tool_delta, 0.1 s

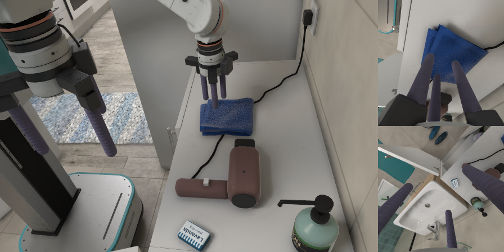R -205 277 325, 0 100 0, 16 0 99, 116. L 11 488 669, 0 100 0, 88 0 48, 45. Camera 563, -9 65 75, 99 13 0

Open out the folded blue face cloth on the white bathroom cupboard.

R499500501500500500500 L489497528500500505500
